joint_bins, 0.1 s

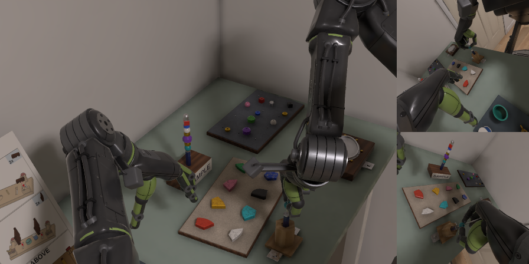R joints 124 10 -117 132 96 -90 168, 319 -98 95, 0 0 -100, 56 -83 -1, 3, tips 17 33 107, 18 58 108, 7 44 65, -10 42 58, -22 41 52. L joints 85 24 -73 71 116 -89 -66, 495 55 137, -2 0 -100, 42 91 -1, 96, tips 15 12 123, 21 -106 124, 4 -106 125, -13 -107 122, -28 -104 102. Torso joints 331. Base. Camera 65 609 789, 44 -69 -57, -86 -52 -3

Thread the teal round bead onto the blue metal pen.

128 128 128 128 128 128 128 21 128 126 128 128 130 128 128 128 128 128 128 128 128 128 128 128 128 128 128 128 128 128 255 128 128 128 128 128 128 128 128 128 128 128 128 128 128 128 128 128 128 128
